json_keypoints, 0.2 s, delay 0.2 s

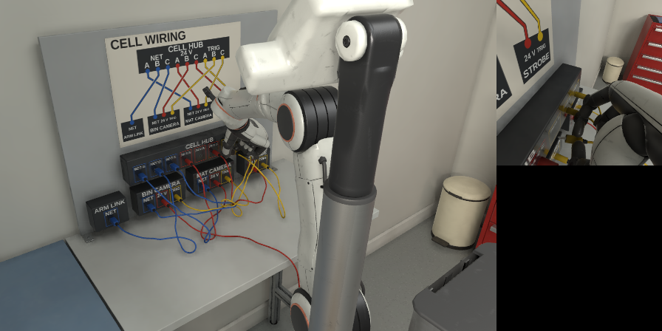R 694 -254 157, 45 8 -89, 3 -100 -7, 0, tips 24 52 155, 33 77 157, 9 65 87, -15 62 78, -32 60 71. Base. Camera -288 468 772, 69 -55 -47, -62 -79 1
{"arm": {"points": [640.1, -263.9, 263.9, 694.0, -244.3, 157.9, 694.6, -264.3, 156.5], "thumb": [23.6, 52.1, 154.9], "index": [32.9, 77.3, 156.7], "middle": [9.4, 64.5, 87.3], "ring": [-14.5, 61.8, 78.3], "little": [-31.6, 60.0, 71.3]}, "base": [0.0, 0.0, 0.000]}

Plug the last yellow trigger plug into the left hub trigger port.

{"arm": {"points": [639.2, -265.0, 264.8, 693.0, -245.4, 158.8, 693.7, -265.4, 157.4], "thumb": [26.7, 63.5, 149.5], "index": [28.0, 68.0, 150.8], "middle": [9.4, 64.6, 88.6], "ring": [-14.6, 61.8, 78.9], "little": [-31.3, 59.7, 71.1]}, "base": [0.1, 0.0, 0.000]}
